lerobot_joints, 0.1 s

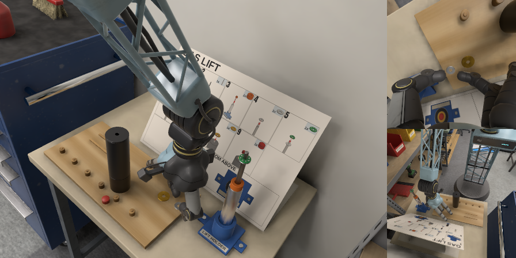R joints 30 59 17 90 -25 34 -71, 748 -230 786, 0 1 -100, 33 94 1, 23, tips 0 -24 158, 30 125 157, 0 22 161, -30 125 157. Torso joints 562. Camera 414 -522 1393, 58 49 -65, 71 -70 11
{"j1.pos": 30.1, "j2.pos": 59.3, "j3.pos": 16.7, "j4.pos": 90.2, "j5.pos": -25.3, "j6.pos": 34.2, "j7.pos": -70.6, "grip.pos": 15, "thumb_x.pos": 0.0, "thumb_y.pos": -24.2, "thumb_z.pos": 158.2, "index_x.pos": 30.3, "index_y.pos": 124.6, "index_z.pos": 156.9, "middle_x.pos": 0.0, "middle_y.pos": 22.4, "middle_z.pos": 160.5, "ring_x.pos": -30.3, "ring_y.pos": 124.7, "ring_z.pos": 157.0, "t1.pos": 562.0}

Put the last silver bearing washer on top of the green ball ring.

{"j1.pos": 29.9, "j2.pos": 60.0, "j3.pos": 16.3, "j4.pos": 90.3, "j5.pos": -25.5, "j6.pos": 33.4, "j7.pos": -70.4, "grip.pos": 15, "thumb_x.pos": 0.0, "thumb_y.pos": -24.1, "thumb_z.pos": 158.2, "index_x.pos": 30.3, "index_y.pos": 124.6, "index_z.pos": 156.8, "middle_x.pos": 0.0, "middle_y.pos": 22.5, "middle_z.pos": 160.4, "ring_x.pos": -30.3, "ring_y.pos": 124.7, "ring_z.pos": 157.1, "t1.pos": 562.1}
